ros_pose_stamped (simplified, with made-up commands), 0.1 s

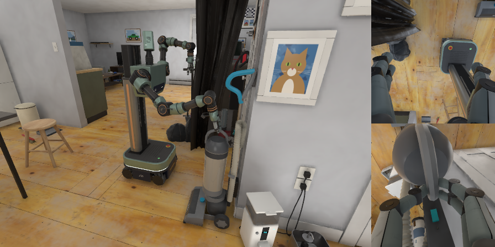R 683 -336 710, 28 20 -94, -4 98 19, 11, tips 0 -15 144, 12 14 146, -12 13 146. L 314 326 982, 0 0 -100, 0 -100 0, 126, tips 0 75 145, 12 -74 147, -12 -74 147. Camera 769 -1419 1195, -25 89 -38, 96 28 1
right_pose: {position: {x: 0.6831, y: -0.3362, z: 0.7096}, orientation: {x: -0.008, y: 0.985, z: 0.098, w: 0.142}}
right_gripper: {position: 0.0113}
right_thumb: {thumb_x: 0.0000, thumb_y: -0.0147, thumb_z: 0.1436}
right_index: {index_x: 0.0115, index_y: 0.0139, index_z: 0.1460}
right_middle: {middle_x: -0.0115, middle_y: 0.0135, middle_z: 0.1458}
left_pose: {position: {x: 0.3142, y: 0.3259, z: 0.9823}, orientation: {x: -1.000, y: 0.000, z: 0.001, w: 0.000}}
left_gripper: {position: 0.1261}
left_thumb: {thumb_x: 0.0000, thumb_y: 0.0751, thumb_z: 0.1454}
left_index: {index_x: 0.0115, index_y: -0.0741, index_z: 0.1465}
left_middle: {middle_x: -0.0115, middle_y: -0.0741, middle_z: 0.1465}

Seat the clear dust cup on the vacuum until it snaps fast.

right_pose: {position: {x: 0.6857, y: -0.3353, z: 0.7104}, orientation: {x: -0.008, y: 0.985, z: 0.098, w: 0.143}}
right_gripper: {position: 0.0000}
right_thumb: {thumb_x: 0.0000, thumb_y: 0.0251, thumb_z: 0.1141}
right_index: {index_x: 0.0115, index_y: -0.0206, index_z: 0.1255}
right_middle: {middle_x: -0.0115, middle_y: -0.0212, middle_z: 0.1251}
left_pose: {position: {x: 0.3138, y: 0.3260, z: 0.9824}, orientation: {x: -1.000, y: 0.000, z: 0.001, w: 0.000}}
